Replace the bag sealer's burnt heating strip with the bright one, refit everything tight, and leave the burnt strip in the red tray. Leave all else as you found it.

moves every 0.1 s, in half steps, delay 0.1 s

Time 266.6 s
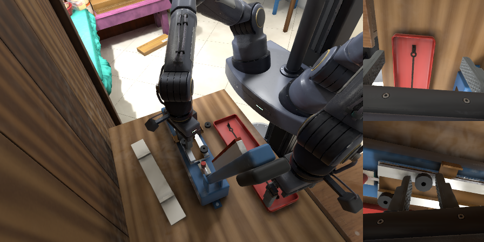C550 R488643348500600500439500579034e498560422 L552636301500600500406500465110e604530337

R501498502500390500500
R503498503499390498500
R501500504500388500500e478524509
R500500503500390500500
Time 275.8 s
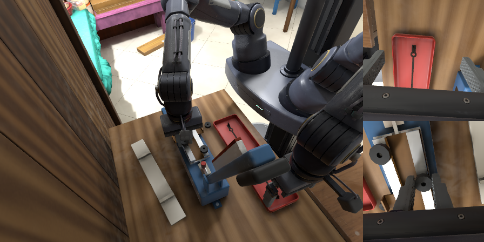C550 R488643348501600500401500486024e493564424 L552636301500600500406500465110e604531337

R501500504500610500500e515486492
R503500503500608500500
R503500503500608500500
R503500503500606500500
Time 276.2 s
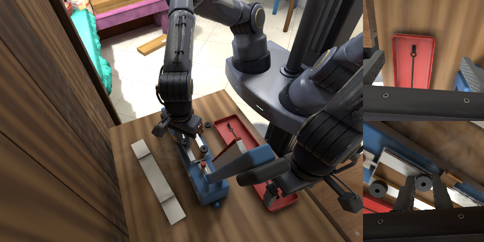C550 R488643348500600499415501553024e497560422 L552636301500600500406500465110e604531337

R503500503502580499500
R503500503502556499500
R503500503500546500500e505498496
R503500503500544500500
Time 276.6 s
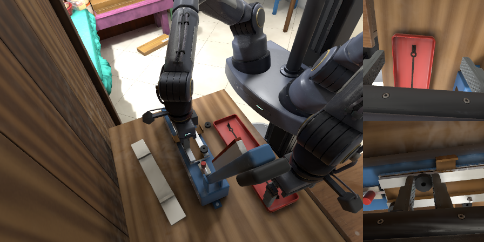C550 R488643348500600499472501596024e501557421 L552636301500600500406500465110e604531337

R503500503500542500500
R503500503500544500500
R503500503500546500500
R503500503500542500500
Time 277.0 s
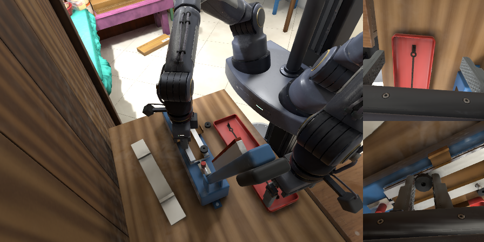C550 R488643348500600499504501600024e502556420 L552636301500600500406500465110e604530337

R503500503500532500500
R500498503500484500500
hold
hold
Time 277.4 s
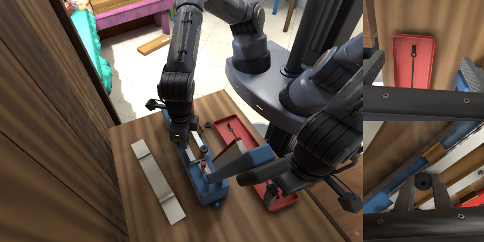C550 R489643348500600499523501597024e504555419 L552636301500600500406500465110e604530337

hold
hold
R498498504500500500513
hold
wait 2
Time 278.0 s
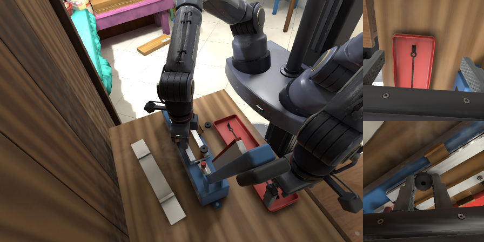C550 R489643348500600499514501599024e503556420 L552636301500600500406500465110e604530337

hold
R501498502
R501490502
R503474503
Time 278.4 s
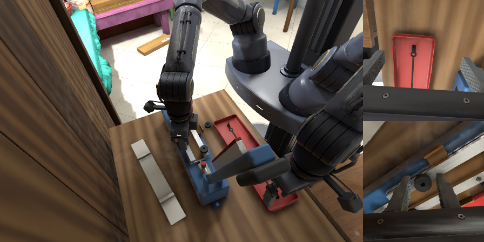C550 R488643348500600500514500599037e503556420 L552636301500600500406500465110e604530337

R509468513500496500500
R519474531500492500500
R531484553500488500500
R542492572500482500500
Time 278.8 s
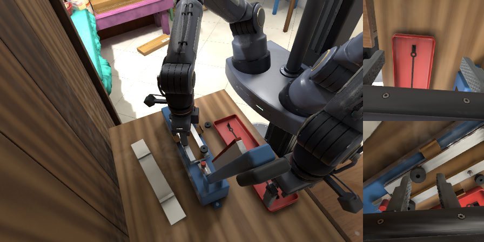C550 R490638351500600500511500599037e504552423 L552636301500600500406500465110e604530337

R550498584500474500500
R552498590500466500500e504462568
R550506584500464500500
R547522581502464499500
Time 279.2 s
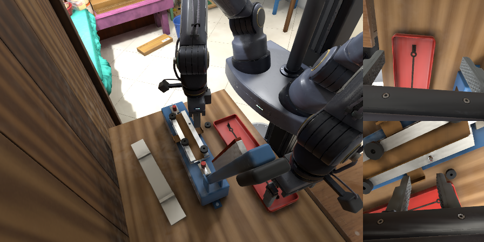C550 R500637367499600499492501600037e506542437 L552636301500600500406500465110e604531337

R537542563502468499500
R522562537500476500500
R510568518502484499500
R504562507502490499500
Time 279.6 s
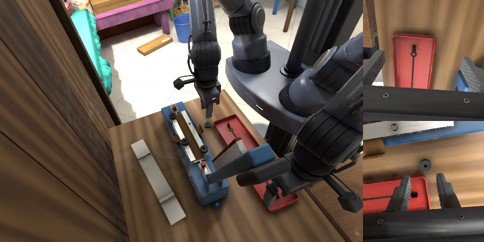C550 R508647380499600499469500595037e506540443 L552636301500600500406500465110e604531337

R503548503500494500500
R503532503
R501518502
hold
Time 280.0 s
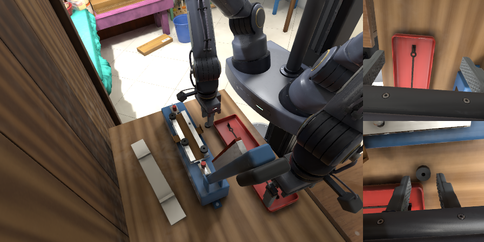C550 R508657381500600500464500593037e503544437 L552636301500600500406500465110e604531337

R500500503
hold
hold
R501516502
R501532502500502500500e488518484
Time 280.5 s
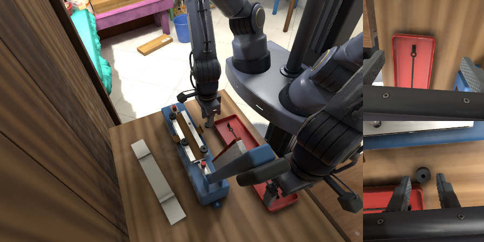C550 R508659381500600500464500593037e503545437 L552636301500600500406500465110e604531337

R500532503
R500522503
R503510503
hold
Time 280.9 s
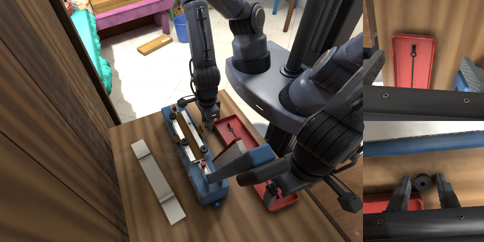C550 R508665381500600500465500594037e501548433 L552636301500600500406500465110e604531337

R501500502
R500500503500500500476
hold
hold
R501498502
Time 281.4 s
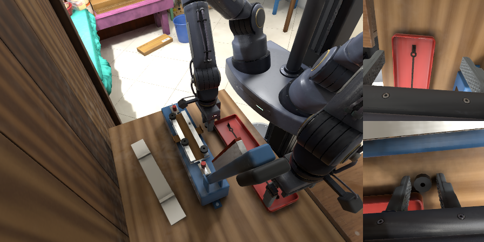C550 R509666381500600500465500594036e501548433 L552636301500600500406500465110e604531337

hold
hold
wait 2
R500480503
R500460503
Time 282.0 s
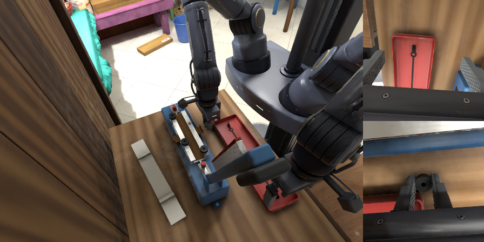C550 R509665381500600500465500594022e501548433 L552636301500600500406500465110e604531337

R501450502500496500500
R501452502500488500500
R501454502500458500500
R501458502500424500500
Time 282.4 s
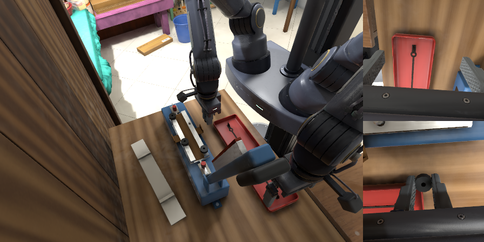C550 R508657381500600500462500593022e503544438 L552636301500600500406500465110e604531337

R500458503500402500500e477506534
R498460501500392500500e474510534
R496460498499386498500e475512530
R495460497500386500500e476514524
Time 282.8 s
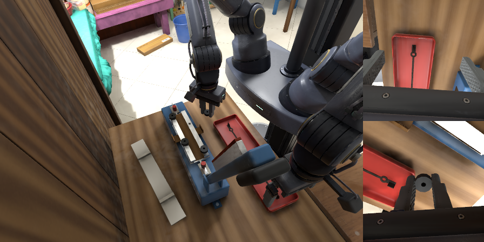C550 R509648381500600500417500556022e499544445 L552636301500600500406500465110e604531337

R489462494500386500500
R484468488500386500500
R477476483500386500500
R474482480500386500500
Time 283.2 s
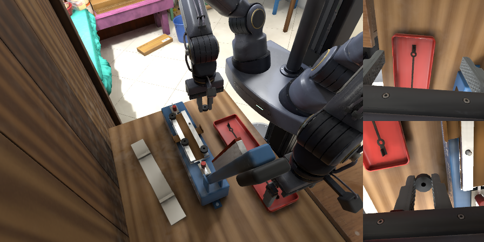C550 R506640380500600500403500475022e494548449 L552636301500600500406500465110e604530337

R470488478500386500500e466542495
R472494477500386500500e466546492
R470498478500388500500e471544488
R470500475498388501500e475542487
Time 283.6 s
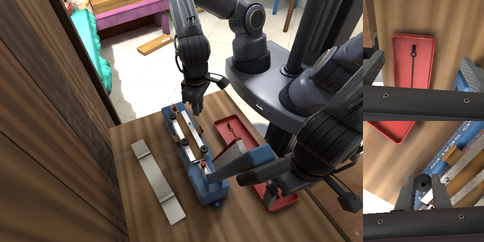C550 R500637374500600501465501406022e487556448 L552636301500600500406500465110e604530337

R472504477497392500500e477542486
R474510480500400500500e480542486
R482516489500434500500
R493520495500470500500
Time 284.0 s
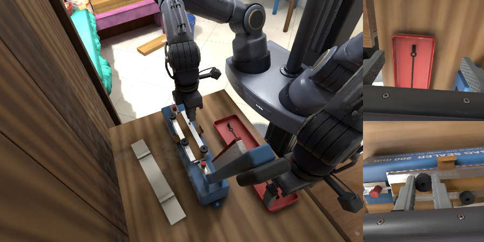C550 R494637369500600500535500406022e482566445 L552636301500600500406500465110e604530337

R500512500498488501500
hold
hold
R500500503
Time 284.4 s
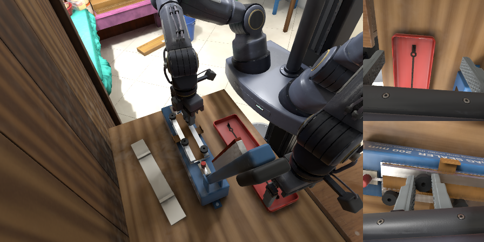C550 R492640368500600500556500417022e481568444 L552636301500600500406500465110e604530337

hold
hold
R501500502
R501502502
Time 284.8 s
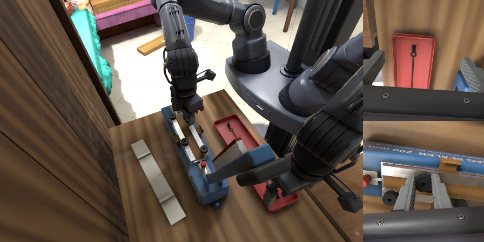C550 R492641368500600500556500417022e481568444 L552636301500600500406500465110e604530337

R501506502
R501508502
R501508502
R501510502500508500500
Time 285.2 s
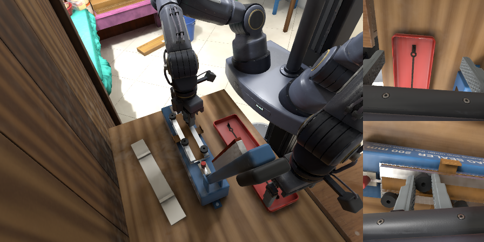C550 R492642368500600500556500417022e481569444 L552636301500600500406500465110e604530337

R500506503500542500500
R500502503500580500500
R500502503500600500500e510482496
R500502503500602500500
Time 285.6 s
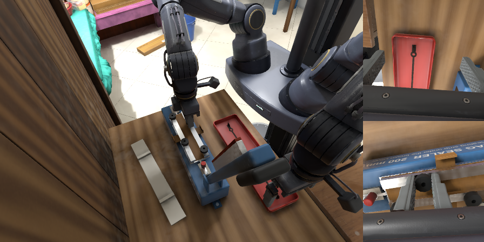C550 R492643368500600500519500402022e482567444 L552636301500600500406500465110e604530337

R500502503500606500500
R500502503500602500500
R500502503501602502500e513482494
R500502503501602502500
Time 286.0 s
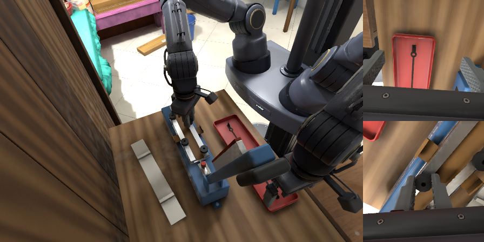C550 R492643368501600500445500416022e485561443 L552636301500600500406500465110e604530337

R500502503500604500500
R500502503500604500500
R500502503501606502500e519480491
R500502503501604502500
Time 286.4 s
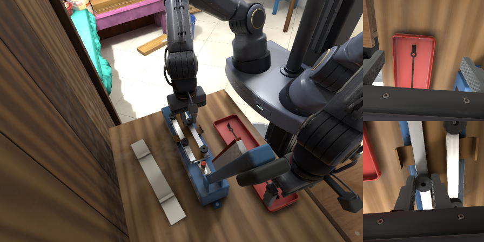C550 R492643368501600500402500478022e489557441 L552636301500600500406500465110e604530337

R500502503500604500500
R500502503500602500500
R500502503500604500500
R500502503500606500500e519484488
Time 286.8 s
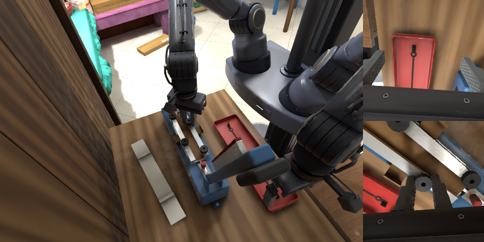C550 R492643368500600499410500543022e494552440 L552636301500600500406500465110e604530337

R500502503500604500500
R500502503500602500500
R500502503500604500500
R500502503500604500500
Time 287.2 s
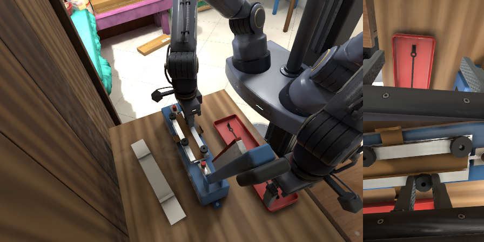C550 R492643368500600500475500597022e499548437 L552636301500600500406500465110e604530337

R500502503500604500500e521490487
R500502503500602500500
R500502503500602500500
R500502503500604500500
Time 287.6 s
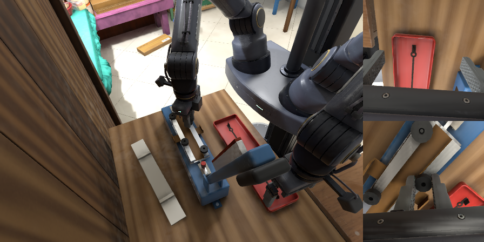C550 R492643368500600500541500591022e504545434 L552636301500600500406500465110e604531337

R500502503498602501500
R500502503500598503500
R500502503501562502500
R500502503500522500500
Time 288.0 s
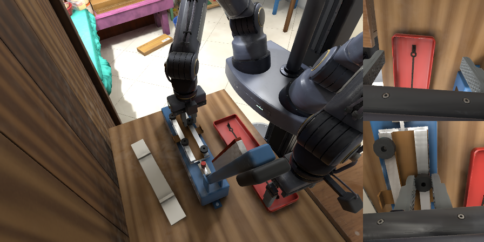C550 R492643368500600500594500533022e511542431 L552636301500600500406500465110e604531337

hold
hold
R500498503
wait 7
R500500503500504500511
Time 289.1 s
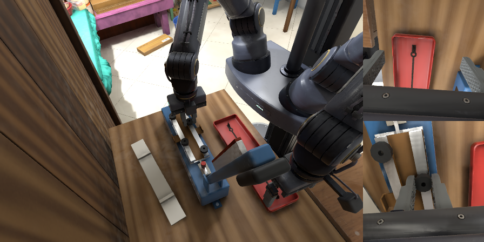C550 R492643368500600500596500529022e512541431 L552636301500600500406500465110e604531337

R500502503500500500500
R500502503500458500500
R500502503500414500500
R500502503500394500500
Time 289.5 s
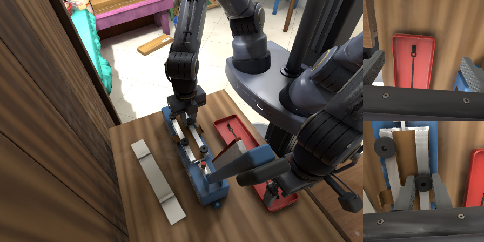C550 R492643368500600500588500548031e511541431 L552636301500600500406500465110e604531337

R501500502500388500500
R501498502500388500500e466518519
R501498502500390500500
R501498504499390498500
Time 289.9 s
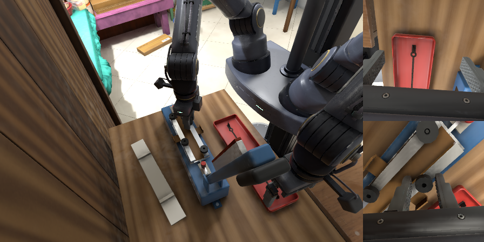C550 R492644368500600500534500594033e504545434 L552636301500600500406500465110e604531337

R501498502499390498500
R500498503500390500500
R501498502500388500500e471522512
R503498503500392500500
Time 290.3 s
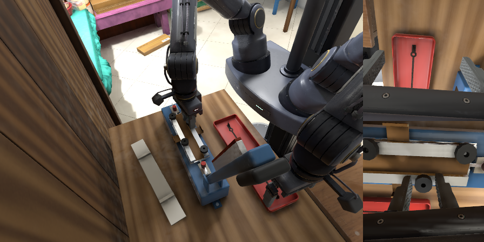C550 R492643368500600500444500583033e499548437 L552636301500600500406500465110e604531337

R500498503500388500500
R500500503500390500500
R501500502499392498500e472526511
R503498503500390500500
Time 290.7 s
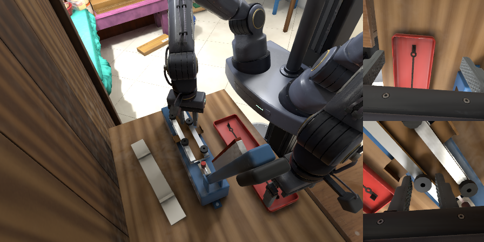C550 R492643368500600500401500514033e493553440 L552636301500600500406500465110e604531337

R500498503500390500500
R500498503500388500500e477528510
R501498502500390500500
R501500502500390500500
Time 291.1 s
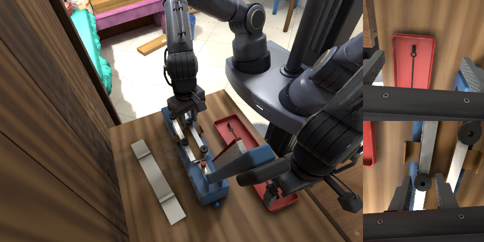C550 R492643368500600500417500444033e488558442 L552636301500600500406500465110e604531337

R501498502499392498500
R501498502499392498500e480528507
R500498503498390501500
R501500502498388501500
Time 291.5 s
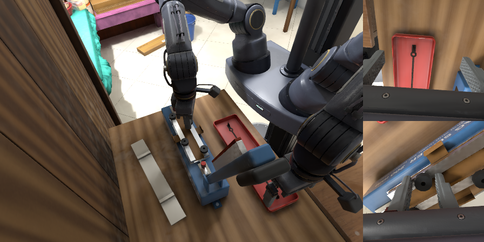C550 R492643368501600500484500401033e484564443 L552636301500600500406500465110e604531337

R503498503500396500479e484528503
R503498503500434500500
R500500503500476500500
R501498502500538500500
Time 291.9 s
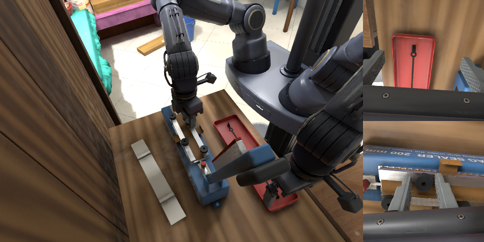C550 R492643368500600500553500415025e481569444 L552636301500600500406500465110e604531337

R500498503500586500500
R500500503500608500500
R500500503500614500500e514478495
R500500503500612500500
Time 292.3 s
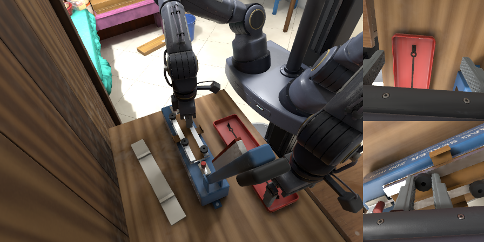C550 R492643368500600500494500400023e483565443 L552636301500600500406500465110e604530337

R500500503500610500500
R501500502500612500500e517478493
R501500502501610502500
R501500502501610502500
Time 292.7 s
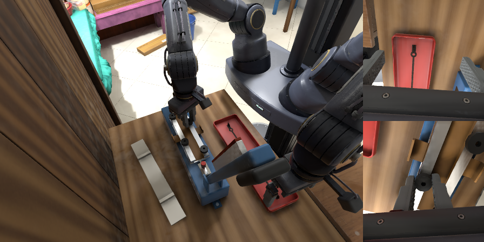C550 R492643368500600500422500437023e487560442 L552636301500600500406500465110e604531337

R500500503500612500500e519478491
R500500503500612500500
R500500503500610500500
R498500501500612500500
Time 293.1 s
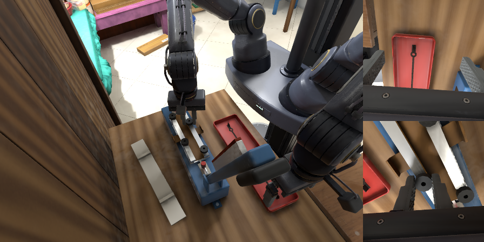C550 R492643368500600500401500516023e492554441 L552636301500600500406500465110e604531337

R498500501500610500500e519484488
R498500501500612500500
R498500501500612500500
R498500501500612500500
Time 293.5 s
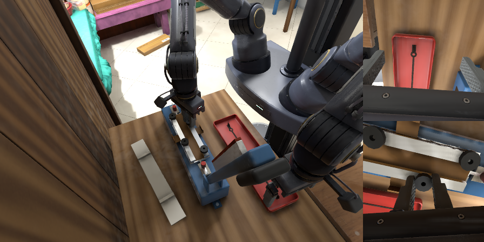C550 R492643368500600500445500584023e497550438 L552636301500600500406500465110e604531337

R498500501500610500500
R498500501501608502500e523486487
R500500503501612502500
R500500503501610502500
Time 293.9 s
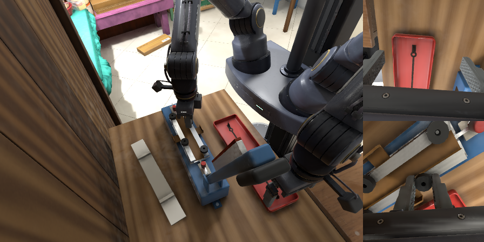C550 R492643368500600500516500599023e503545435 L552636301500600500406500465110e604531337

R500500503501612502500
R500500503501610502500
R500500503501604502510e525490483
R500500503500568500500
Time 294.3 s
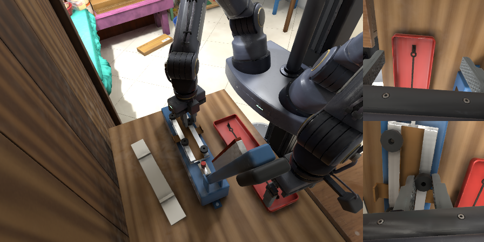C550 R492643368500600500588500547023e510542432 L552636301500600500406500465110e604531337

R500500503500524500500
R500500503500464500500
R501498502500414500500
R500498503500392500500
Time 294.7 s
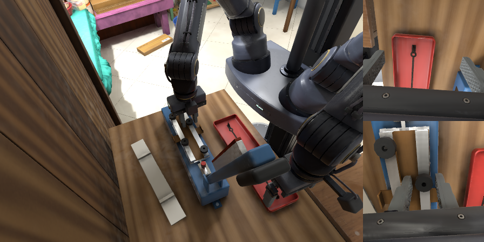C550 R492643368500600500592500539033e510542431 L552636301500600500406500465110e604531337

R503498503500388500500
R503498503500388500500e466518516
R501498502500390500500
R500500503500390500500
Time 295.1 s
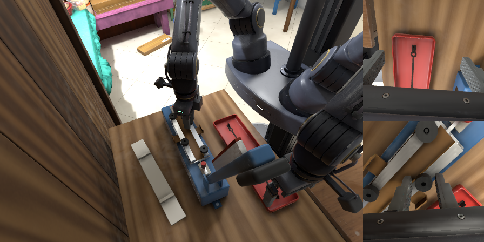C550 R492643368500600500524500597033e504544434 L552636301500600500406500465110e604530337

R500500503500388500500
R500498503500388500500
R501498502499390498500e469524514
R501500502499390498500
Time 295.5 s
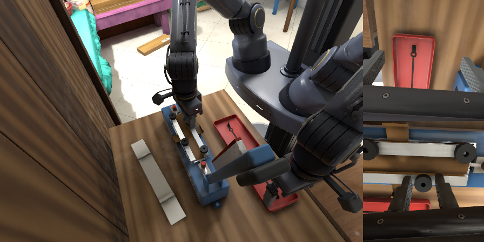C550 R492643368500600500444500583033e499548437 L552636301500600500406500465110e604530337

R500500503500392500500
R503498503500390500500
R501498502500392500500e474526510
R500498503500388500500
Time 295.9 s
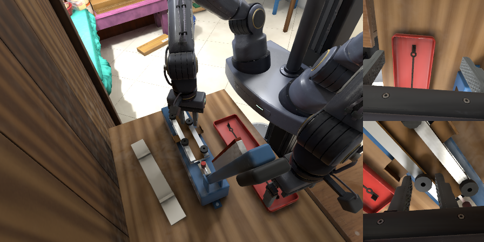C550 R492643368500600500403500526033e493553440 L552636301500600500406500465110e604530337

R500500503500390500500
R501500502498388501500
R501500502500388500500e478530509
R503498503500388500500
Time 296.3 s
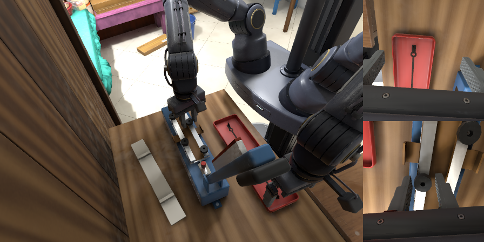C550 R492643368500600500422500437033e488558442 L552636301500600500406500465110e604530337

R500498503500390500500
R501498502500388500500e480528504
R500500503500390500500
R500500503500390500500
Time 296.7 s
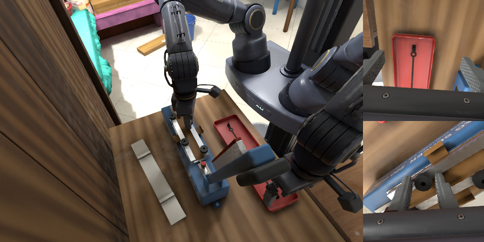C550 R492643368500600500485500401033e484564443 L552636301500600500406500465110e604531337

R501498502500396500479
R503498503499432498500
R501500502499468498500e493514504
hold
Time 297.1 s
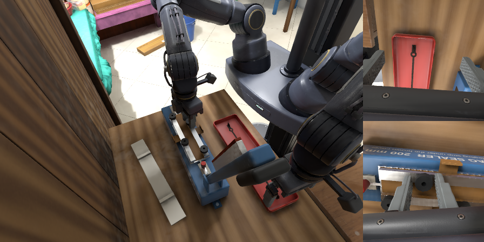C550 R492643368500600500554500416025e481568444 L552636301500600500406500465110e604530337

hold
hold
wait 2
R500500503501546502500
R500500503501592502500
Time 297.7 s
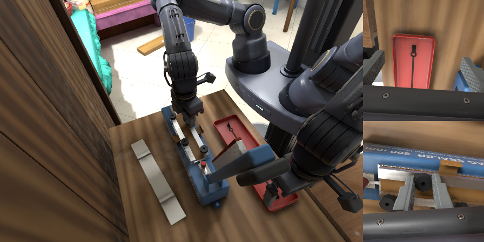C550 R492643368500600500555500417024e481569444 L552636301500600500406500465110e604531337

R500500503501610502500e513478494
R500500503501610502500
R500500503501612502500
R501500502501612502500e517478493
